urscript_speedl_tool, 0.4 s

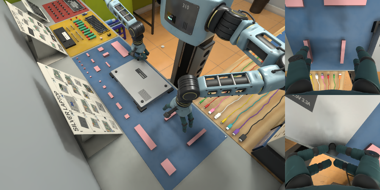R -36 718 758, 3 100 7, -92 0 39, 14, tips 19 -16 110, 19 15 110, -19 10 108, -19 -10 107. L 144 640 298, 0 100 -1, -59 0 81, 112, tips 19 66 131, 19 -66 131, -19 -66 131, -19 66 131. Base. Camera 750, -2 84 55, 100 2 0

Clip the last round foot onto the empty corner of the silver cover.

speedl(in_tool([-0.002, 0.000, -0.032, 0.00, 0.00, 0.00]), a=5) # right
rq_move(223) # right
set_thumb([0.000, 0.003, 0.000]) # right
set_index([0.000, 0.000, 0.000]) # right
set_middle([0.000, 0.006, 0.002]) # right
set_ring([0.000, -0.004, 0.001]) # right
speedl(in_tool([0.000, 0.000, 0.000, 0.00, 0.00, 0.00]), a=5) # left
rq_move(0) # left
set_thumb([0.000, 0.000, 0.000]) # left
set_index([0.000, 0.000, 0.000]) # left
set_middle([0.000, 0.000, 0.000]) # left
set_ring([0.000, 0.000, 0.000]) # left
set_base([0.000, 0.000, 0.000])
